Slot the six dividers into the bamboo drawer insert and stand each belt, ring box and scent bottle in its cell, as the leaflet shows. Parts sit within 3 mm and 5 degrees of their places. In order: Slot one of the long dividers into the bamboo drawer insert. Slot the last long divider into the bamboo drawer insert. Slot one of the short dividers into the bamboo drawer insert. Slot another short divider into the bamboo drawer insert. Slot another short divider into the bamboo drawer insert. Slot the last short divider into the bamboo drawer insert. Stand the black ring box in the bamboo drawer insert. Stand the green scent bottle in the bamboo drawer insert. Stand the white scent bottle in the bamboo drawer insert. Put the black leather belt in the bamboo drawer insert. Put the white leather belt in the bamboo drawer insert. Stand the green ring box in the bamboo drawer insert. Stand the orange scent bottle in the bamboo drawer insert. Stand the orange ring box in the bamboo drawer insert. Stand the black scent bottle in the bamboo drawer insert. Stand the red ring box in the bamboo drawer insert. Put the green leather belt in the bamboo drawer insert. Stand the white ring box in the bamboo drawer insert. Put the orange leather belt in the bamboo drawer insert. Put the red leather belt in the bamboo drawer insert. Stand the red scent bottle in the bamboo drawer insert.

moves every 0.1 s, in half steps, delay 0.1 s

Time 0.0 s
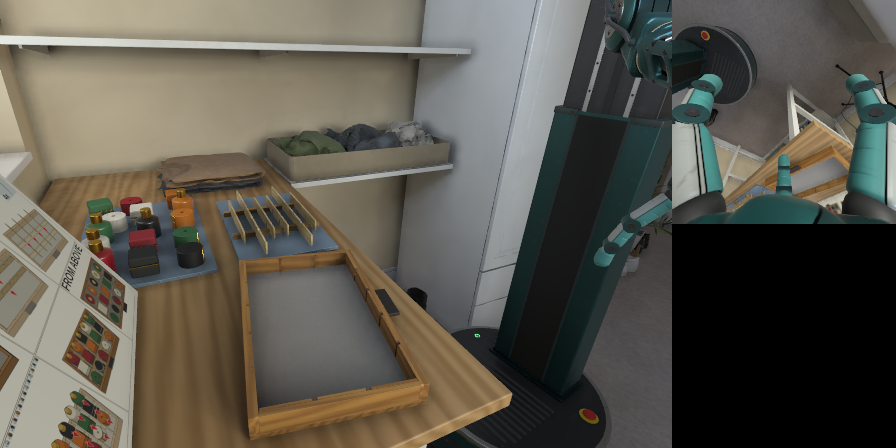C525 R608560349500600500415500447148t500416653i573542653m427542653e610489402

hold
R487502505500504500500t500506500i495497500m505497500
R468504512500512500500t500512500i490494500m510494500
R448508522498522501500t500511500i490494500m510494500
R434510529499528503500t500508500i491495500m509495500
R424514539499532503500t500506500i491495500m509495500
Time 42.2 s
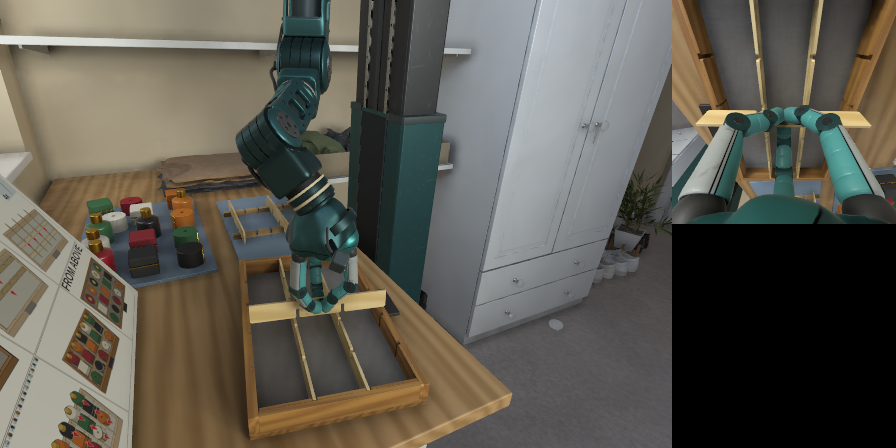C525 R497586366500600499404500527000t500493651i506504651m490506653e488509434

R497510499505500506500
R495520498508500512500
R497520499
R499514498502500504500
R502510499
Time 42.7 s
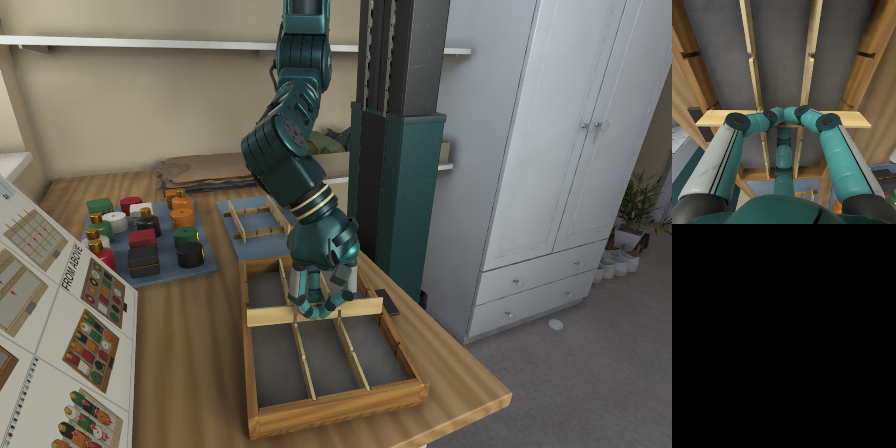C525 R496589366495600503404494527000t500493651i506504651m490506653e488508431

R501504497
R501500502
R501500506
hold
R503502501
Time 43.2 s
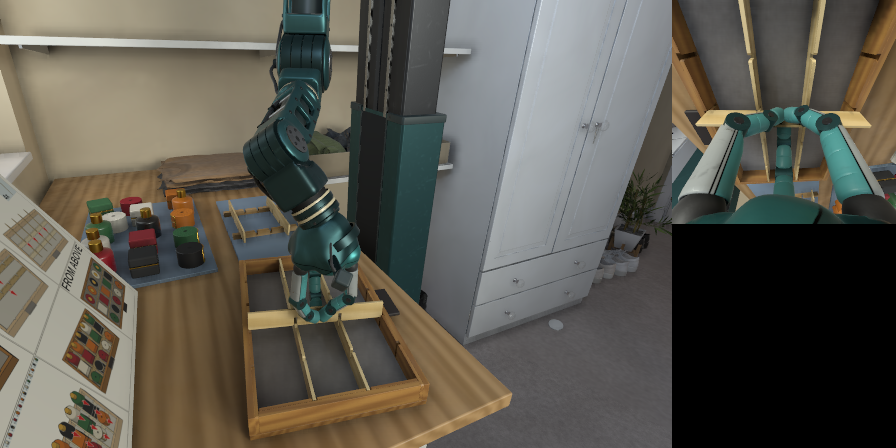C525 R497590367494600503404493527000t500493651i506504651m490506653e488508431

R503504496502500495500
R501506497503500489500
R498504496502500490500
R500504496
R498502501
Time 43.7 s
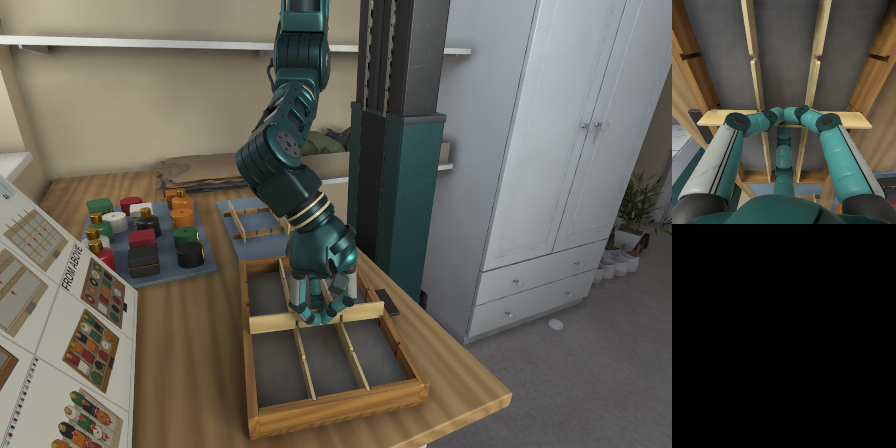C525 R497592366500600505404499527000t500493651i506503651m490506653e487507428

R498504505
R497514504
R498524501
R497528499
R498526501
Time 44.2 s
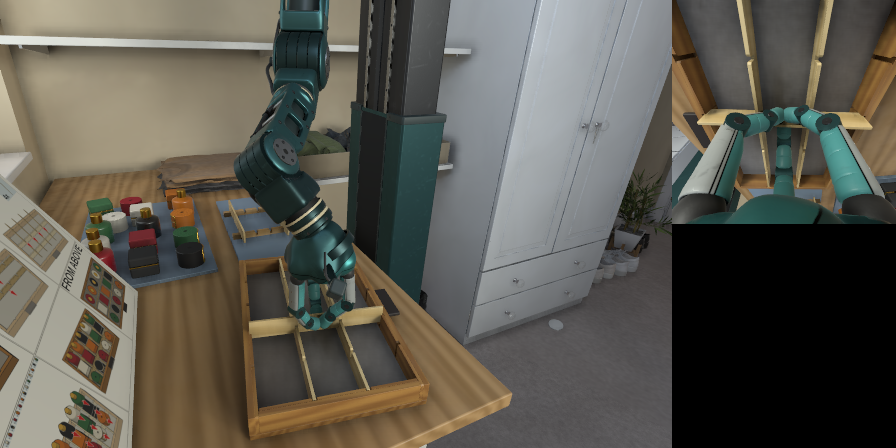C525 R497595366500600504404499527000t500493651i506503651m490506653e487507426

R500514500
R500504500
hold
hold
Rt500510494i485491490m520489487
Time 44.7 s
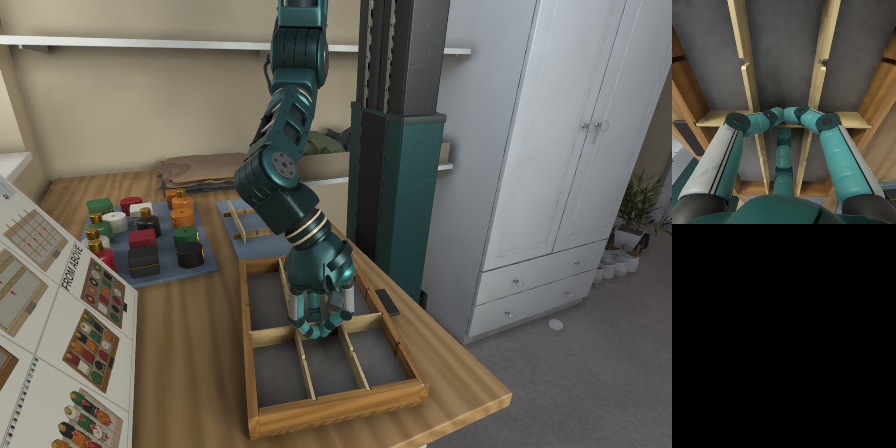C525 R497598366500600505404499527000t500493651i506503651m490506653e486506425

Rt500502497i495497495m510494493
Rt500492501i506503500m499501498
Rt500489502i510506502m494503500
Rt500489503i511506503m494503501
Rt500494501i511507503
Rt500498500i512507503m498501500
